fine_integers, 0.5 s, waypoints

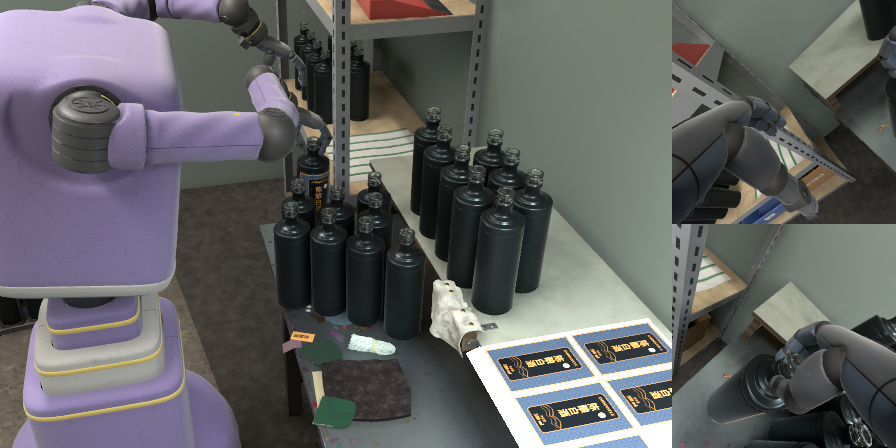R 511 100 250, 0 1 -100, 100 1 0, 20, tips 19 33 102, 26 69 108, 7 69 108. L 490 303 334, 0 1 -100, -100 0 0, 83, tips 17 11 104, 26 -92 107, 7 -92 107. Camera 207 -1430 1029, 20 82 -53, 97 -24 0
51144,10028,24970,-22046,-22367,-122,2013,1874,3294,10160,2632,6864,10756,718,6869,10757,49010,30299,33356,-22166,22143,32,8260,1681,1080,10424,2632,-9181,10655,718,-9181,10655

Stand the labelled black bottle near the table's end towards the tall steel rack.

51212,10074,23136,-22006,-22344,-229,598,1980,5781,8754,2632,4500,9926,718,5718,10519,49034,30358,33362,-22175,22159,19,8260,1681,1080,10424,2632,-9181,10655,718,-9181,10655
